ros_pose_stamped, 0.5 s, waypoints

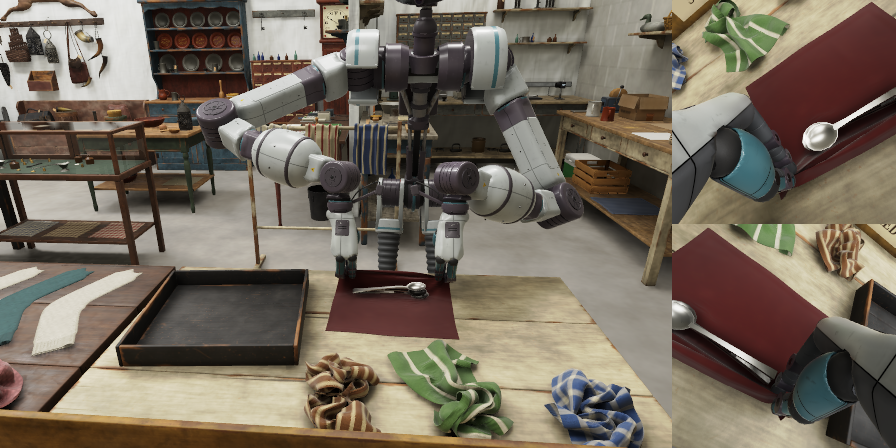R 513 -199 857, -38 0 -92, 92 0 -38, 0, tips 22 47 155, 31 65 156, 5 60 154. L 514 44 858, -37 0 -93, -93 0 37, 0, tips 21 -50 153, 29 -62 155, 6 -60 154. Base. Camera 1575 -107 1402, -93 -11 -36, -11 99 -2
right_pose: {position: {x: 0.5126, y: -0.1991, z: 0.8569}, orientation: {x: -0.693, y: -0.694, z: 0.139, w: 0.137}}
right_gripper: {position: 0.0000}
right_thumb: {thumb_x: 0.0218, thumb_y: 0.0473, thumb_z: 0.1546}
right_index: {index_x: 0.0309, index_y: 0.0648, index_z: 0.1556}
right_middle: {middle_x: 0.0052, middle_y: 0.0597, middle_z: 0.1541}
left_pose: {position: {x: 0.5139, y: 0.0436, z: 0.8577}, orientation: {x: 0.695, y: -0.694, z: -0.134, w: 0.131}}
left_gripper: {position: 0.0000}
left_thumb: {thumb_x: 0.0213, thumb_y: -0.0498, thumb_z: 0.1532}
left_index: {index_x: 0.0294, index_y: -0.0621, index_z: 0.1547}
left_middle: {middle_x: 0.0062, middle_y: -0.0602, middle_z: 0.1545}
base: {forward: 0.0000, left: 0.0000, turn_left: 0.000}

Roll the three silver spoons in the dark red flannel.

right_pose: {position: {x: 0.5176, y: -0.1999, z: 0.8586}, orientation: {x: -0.688, y: -0.690, z: 0.160, w: 0.159}}
right_gripper: {position: 0.0005}
right_thumb: {thumb_x: 0.0234, thumb_y: 0.0667, thumb_z: 0.1484}
right_index: {index_x: 0.0295, index_y: 0.0522, index_z: 0.1512}
right_middle: {middle_x: 0.0059, middle_y: 0.0560, middle_z: 0.1521}
left_pose: {position: {x: 0.5188, y: 0.0442, z: 0.8601}, orientation: {x: 0.690, y: -0.690, z: -0.157, w: 0.153}}
left_thumb: {thumb_x: 0.0226, thumb_y: -0.0643, thumb_z: 0.1485}
left_index: {index_x: 0.0288, index_y: -0.0513, index_z: 0.1508}
left_middle: {middle_x: 0.0066, middle_y: -0.0559, middle_z: 0.1520}
base: {forward: 0.0000, left: -0.0002, turn_left: 0.000}
